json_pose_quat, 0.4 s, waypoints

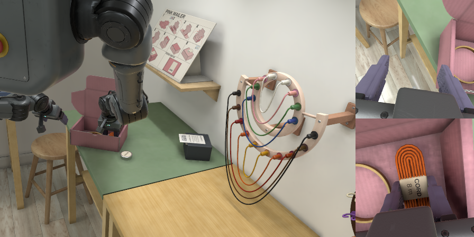R 583 -59 21, 28 1 -96, 4 -100 0, 38. L 516 167 106, 71 4 -71, 5 -100 0, 76. Base. Camera -587 -429 722, 91 6 -42, 13 -98 13
{"right": {"position": [0.583, -0.059, 0.021], "rotation": [0.004, -0.990, -0.021, -0.140], "gripper": 0.038}, "left": {"position": [0.516, 0.167, 0.106], "rotation": [0.010, -0.923, -0.023, -0.384], "gripper": 0.076}, "base": [0.000, 0.000, 0.000]}

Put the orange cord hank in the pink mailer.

{"right": {"rotation": [0.005, -0.990, -0.027, -0.141], "gripper": 0.053}, "left": {"position": [0.515, 0.168, 0.107]}}
